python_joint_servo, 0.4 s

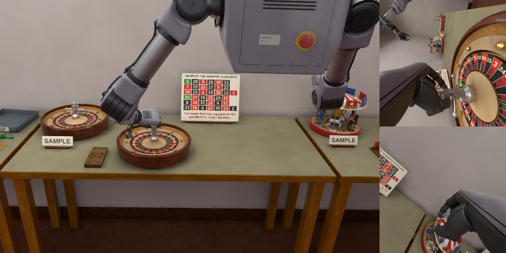R joints 22 8 122 0 -98 0, 532 -330 439, 15 -14 -98, 99 -3 16, 10, tips 15 29 124, 22 64 126, 5 44 74, -11 40 66, -27 38 59. L joints -11 36 86 107 -44 -140, 446 366 131, 77 -4 -64, -10 98 -18, 9, tips 16 -30 124, 22 -63 125, 5 -45 63, -12 -43 56, -28 -40 51. Torso joints 658. Base. Camera -889 249 764, 90 -3 -43, -2 -100 3
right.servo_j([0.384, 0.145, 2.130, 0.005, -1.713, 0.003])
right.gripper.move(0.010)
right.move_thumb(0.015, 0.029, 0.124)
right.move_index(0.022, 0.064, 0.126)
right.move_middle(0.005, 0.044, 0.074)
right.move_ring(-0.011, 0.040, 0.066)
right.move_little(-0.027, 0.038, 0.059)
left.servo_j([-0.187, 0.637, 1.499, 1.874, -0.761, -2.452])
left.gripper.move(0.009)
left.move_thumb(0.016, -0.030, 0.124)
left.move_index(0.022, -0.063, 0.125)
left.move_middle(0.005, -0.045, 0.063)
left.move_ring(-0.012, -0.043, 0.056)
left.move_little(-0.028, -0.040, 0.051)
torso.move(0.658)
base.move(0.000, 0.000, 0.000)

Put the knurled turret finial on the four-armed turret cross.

right.servo_j([0.383, 0.144, 2.131, 0.004, -1.713, 0.003])
left.servo_j([-0.200, 0.640, 1.511, 1.876, -0.753, -2.451])
left.gripper.move(0.000)
left.move_thumb(0.020, -0.048, 0.118)
left.move_index(0.020, -0.044, 0.118)
left.move_middle(0.005, -0.045, 0.062)
left.move_little(-0.027, -0.039, 0.052)
